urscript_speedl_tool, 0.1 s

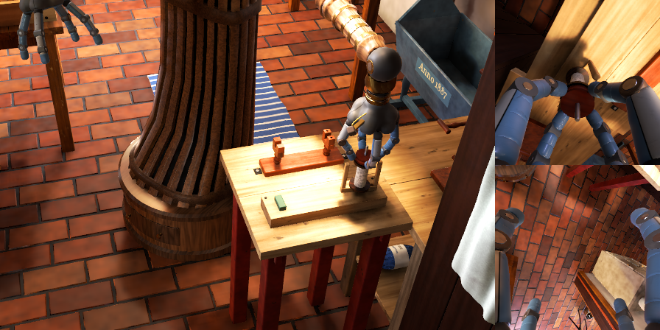R -473 983 1562, 26 92 -30, -13 -28 -95, 195, tips 0 -110 179, 109 0 179, 0 109 179, -109 0 179. L 358 1142 1334, 0 100 0, -100 0 -10, 49, tips 0 35 179, 35 0 179, 0 -33 179, -33 0 180. Camera 1312, 3 67 74, 100 -4 0

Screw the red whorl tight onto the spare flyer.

speedl(in_tool([0.000, 0.000, 0.000, 0.00, 0.00, 0.00]), a=5) # right
rq_move(0) # right
set_thumb([0.000, 0.000, 0.000]) # right
set_index([0.000, 0.000, 0.000]) # right
set_middle([0.000, 0.000, 0.000]) # right
set_ring([0.000, 0.000, 0.000]) # right
speedl(in_tool([0.000, 0.000, 0.000, 0.00, 0.00, 0.00]), a=5) # left
rq_move(215) # left
set_thumb([0.000, -0.100, -0.050]) # left
set_index([-0.141, 0.001, -0.068]) # left
set_middle([0.000, 0.131, -0.069]) # left
set_ring([0.138, 0.002, -0.073]) # left
